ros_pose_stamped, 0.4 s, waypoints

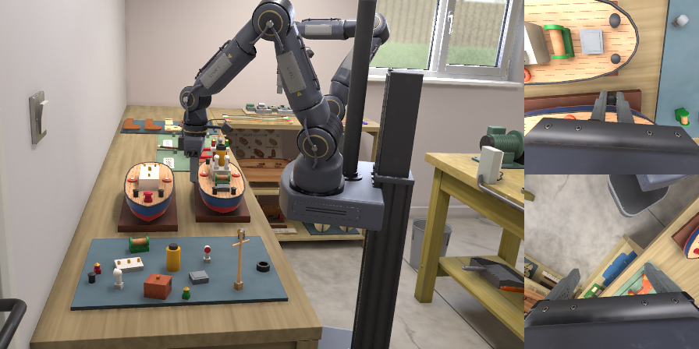R 228 -420 325, 0 1 -100, 43 90 1, 110. L 406 223 135, -1 0 -100, -18 98 0, 15. Base. Camera 4 1571 563, 14 -95 -28, -98 -17 6
right_pose: {position: {x: 0.2275, y: -0.4204, z: 0.3248}, orientation: {x: 0.219, y: 0.976, z: 0.003, w: 0.000}}
right_gripper: {position: 0.1100}
left_pose: {position: {x: 0.4057, y: 0.2233, z: 0.1355}, orientation: {x: 0.093, y: -0.996, z: -0.001, w: 0.002}}
left_gripper: {position: 0.0152}
base: {forward: 0.0000, left: 0.0000, turn_left: 0.000}

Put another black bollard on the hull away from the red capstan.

right_pose: {position: {x: 0.2277, y: -0.4208, z: 0.3246}, orientation: {x: 0.219, y: 0.976, z: 0.003, w: 0.000}}
left_pose: {position: {x: 0.5087, y: 0.0893, z: 0.1423}, orientation: {x: -0.019, y: -1.000, z: 0.001, w: -0.001}}
left_gripper: {position: 0.0000}
base: {forward: 0.0002, left: 0.0000, turn_left: 0.000}
